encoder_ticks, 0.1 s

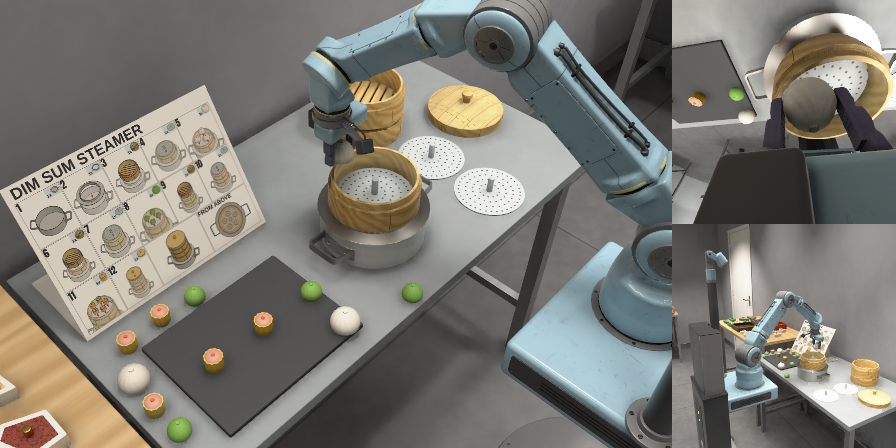R joints -19 43 -7 84 -11 61 -10, 627 156 198, 1 0 -100, 8 -100 0, 49. Torso joints 535. Base. Camera -120 917 1085, 49 -51 -70, -72 -70 1
1828,2542,1973,3005,1926,2746,1933,49,535,0,0,2048

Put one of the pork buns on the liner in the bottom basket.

1845,2534,1964,3046,1943,2713,1952,48,535,0,0,2048
